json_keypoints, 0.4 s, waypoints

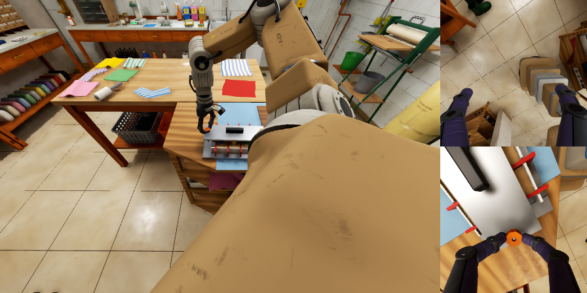R 350 -464 104, 0 0 -100, 6 100 0, 20, tips 0 -18 146, 0 19 146. L 330 335 340, 0 0 -100, 0 -100 0, 126, tips 0 75 146, 0 -74 147. Base. Head -60 50. Camera 54 -68 565, 32 -55 -77, -87 -50 0
{"right": {"points": [350.1, -463.7, 223.7, 348.6, -483.5, 103.7, 351.0, -443.6, 103.7], "thumb": [0.0, -18.0, 145.9], "index": [0.0, 18.7, 146.2]}, "left": {"points": [330.4, 335.1, 460.0, 330.3, 262.1, 340.0, 330.1, 408.2, 340.0], "thumb": [0.0, 74.6, 146.0], "index": [0.0, -74.1, 146.5]}, "base": [0.0, 0.0, 0.000], "head": [-1.045, 0.874]}

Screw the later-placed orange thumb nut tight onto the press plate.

{"right": {"points": [351.2, -462.9, 224.5, 340.7, -469.7, 104.5, 361.9, -455.5, 104.6], "thumb": [0.0, -1.2, 139.0], "index": [0.0, -6.0, 135.5]}, "left": {"points": [330.4, 335.5, 459.8, 330.4, 262.4, 339.9, 330.2, 408.5, 339.8]}}
